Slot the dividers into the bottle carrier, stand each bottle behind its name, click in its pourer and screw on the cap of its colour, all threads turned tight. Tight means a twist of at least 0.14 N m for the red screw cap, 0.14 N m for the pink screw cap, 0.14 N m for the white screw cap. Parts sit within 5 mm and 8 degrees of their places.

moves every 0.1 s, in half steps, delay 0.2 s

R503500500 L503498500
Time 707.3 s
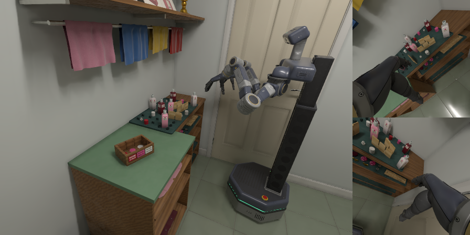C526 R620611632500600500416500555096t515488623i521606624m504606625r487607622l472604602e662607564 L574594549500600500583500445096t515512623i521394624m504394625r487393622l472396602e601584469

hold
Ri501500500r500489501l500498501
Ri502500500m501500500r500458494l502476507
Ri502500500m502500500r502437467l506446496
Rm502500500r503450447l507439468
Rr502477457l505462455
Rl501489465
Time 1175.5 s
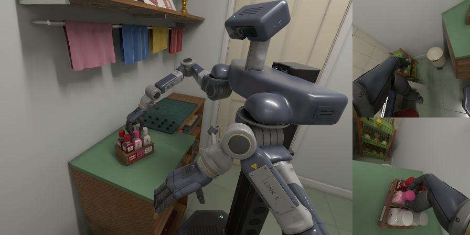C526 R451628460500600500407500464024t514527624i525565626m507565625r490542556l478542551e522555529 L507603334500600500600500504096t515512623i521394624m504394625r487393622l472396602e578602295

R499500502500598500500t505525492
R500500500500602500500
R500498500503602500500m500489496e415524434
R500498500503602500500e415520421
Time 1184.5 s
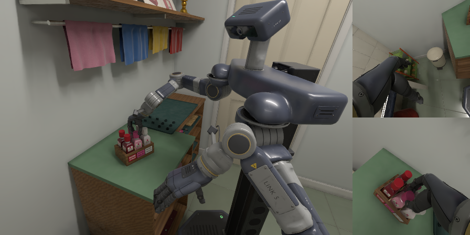C526 R450627460500600500419500559024t513526624i524565625m507565626r490542556l478542551e503571515 L507603334500600500600500504096t515512623i521394624m504394625r487393622l472396602e578602295

R503500503500556500500t508525491r500501500e463486457
R504498501500550500500e469476465
R504498501500530500500t511525491m498486494
hold
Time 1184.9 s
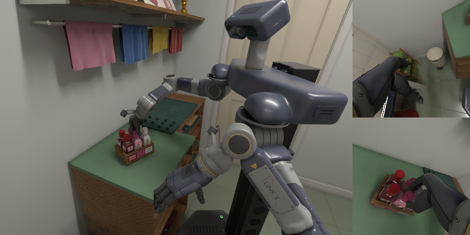C526 R450627460500600500450500587023t510527624i524564625m507566626r490542556l478542551e495569506 L507603334500600500600500504096t515512623i521394624m504394625r487393622l472396602e578602296

hold
R502498501500480500500t512525492e504468508
R502498501500460500500e515452523
R503498503500452500500
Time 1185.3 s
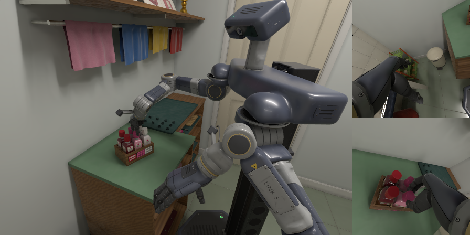C526 R450627460500600500452499588023t512527624i524564625m506565625r490543556l478542551e495566506 L507603334500600500600500504096t515512623i521394624m504394625r487393622l472396602e578602296

R502498501498452499500
R500498500498452499500t505526491i497486495m500489495
R500498500500454500500
R503498500500472500500t499526491m500491496
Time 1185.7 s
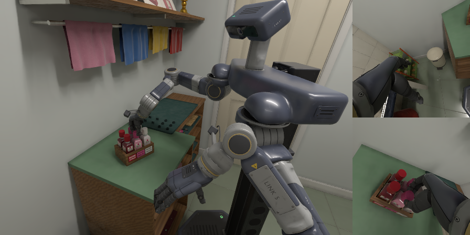C526 R451627460500600500427500568023t520526624i524566626m505563625r490543556l478542551e501561514 L507603334500600500600500504096t515512623i521394624m504394625r487393622l472396602e578602296

hold
Rt497525492m501492497
Rt496522493i499486496m501493497
Rt496524493i499485496m501492497
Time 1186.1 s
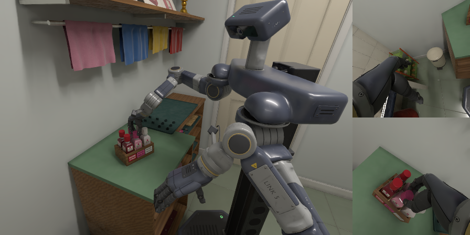C526 R451627460500600500416500554023t521526624i523567626m505563625r490543556l478542551e504561516 L507603334500600500600500504096t515512623i521394624m504394625r487393622l472396602e578602296

Rt497521493i499486496m500493497
Rt498513497i499491498m500496499
Rt499505499i499497499m500498499
Rt500499500i499501500m500501500
Rt500498500i499502500m500502500
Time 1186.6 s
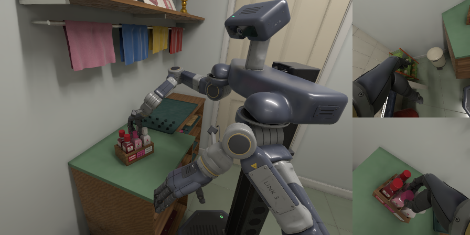C526 R450627460500600500416500555025t518525624i524566626m505564625r490543556l478542551e504561516 L507603334500600500600500504096t515512623i521394624m504394625r487393622l472396602e578602296

Rt500497500i500503500m500503500
Rt500496500i500504500m500504500
Rt499494500i500507500m500511500r500499502l500498504
Rt498496500i500505500m501511500r500498506l500499503
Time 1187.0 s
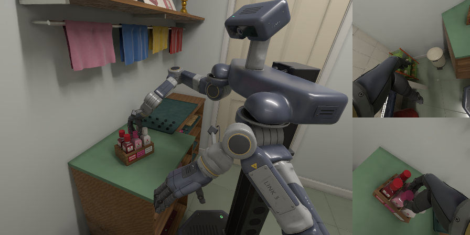C526 R451627460500600500416500555031t518522624i524570626m505567625r490543556l478542551e504561516 L507603334500600500600500504096t515512623i521394624m504394625r487393622l472396602e578602296

Rt497498500m501510500r500499504l501498506
Rm501508500r500499503l501500503
R500498503m501507500r500500502l500500503
R504482501l500500502
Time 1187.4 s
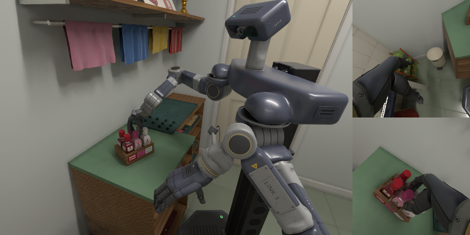C526 R451627459500600500416500555041t516518624i524575626m506574625r490541561l479540556e504561516 L507603334500600500600500504096t515512623i521394624m504394625r487393622l472396602e578602296

R510462498r500500502
R528442491m500500501r500500502
R545428485m500496501r500500502l501500501
R556424478m500495501r500500502e503460497
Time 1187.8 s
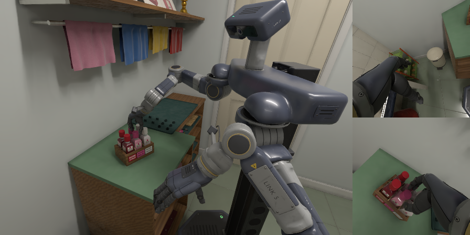C526 R455618458500600500416500555044t515518624i524575626m507579625r490541564l478540558e504558517 L507603334500600500600500504096t515512623i521394624m504394625r487393622l472396602e578602296

R559432478m500496500
R548448482r500499501l500499501
R533464488
R518480494
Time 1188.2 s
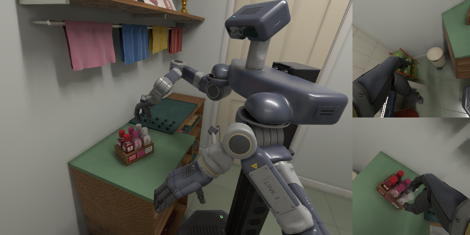C526 R465605454500600500416500555042t515518624i524575626m507575626r490541565l479539559e505551516 L507603334500600500600500504096t515512623i521394624m504394625r487393622l472396602e578602295

hold
hold
hold
hold
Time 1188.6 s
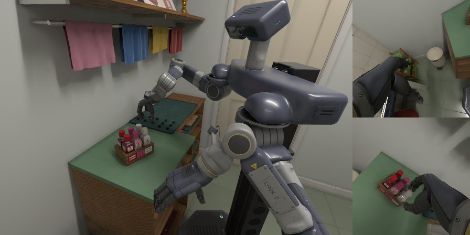C526 R467603453500600500416500555042t515518624i524575626m507575626r490540566l479539560e505550515 L507603334500600500600500504096t515512623i521394624m504394625r487393622l472396602e578602295

hold
hold
hold
hold
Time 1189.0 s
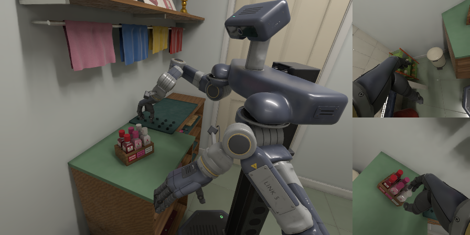C526 R467603453500600500416500555042t515518624i524575626m507575626r490540566l479539560e505550515 L507603334500600500600500504096t515512623i521394624m504394625r487393622l472396602e578602295

hold
hold
hold
hold
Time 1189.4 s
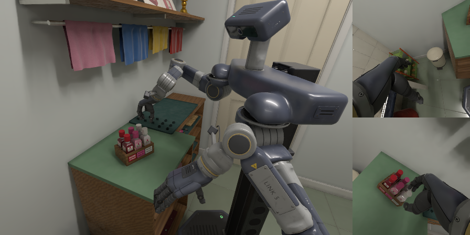C526 R467603453500600500416500555042t515518624i524575626m507575626r490540566l479539560e505550515 L507603334500600500600500504096t515512623i521394624m504394625r487393622l472396602e578602295

done
